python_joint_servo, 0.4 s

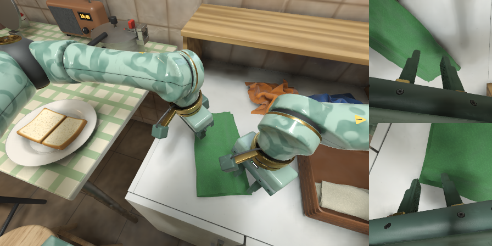R joints 115 27 -104 123 -117 89 -71, 421 -69 49, -6 4 -100, 65 76 -1, 36. L joints 103 35 -88 121 102 -98 80, 511 80 75, 22 -16 -96, 59 81 0, 36. Torso joints 130. Base. Head 19 52. Camera 242 24 451, 58 20 -79, 32 -95 0
right.servo_j([1.998, 0.478, -1.817, 2.152, -2.034, 1.560, -1.231])
right.gripper.move(0.036)
left.servo_j([1.796, 0.613, -1.529, 2.108, 1.774, -1.704, 1.396])
left.gripper.move(0.036)
torso.move(0.130)
base.move(0.000, 0.000, 0.000)
head.move(0.324, 0.905)

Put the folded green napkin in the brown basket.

right.servo_j([1.951, 0.516, -1.778, 2.149, -2.050, 1.556, -1.021])
left.servo_j([1.714, 0.693, -1.498, 2.303, 1.680, -1.636, 1.210])
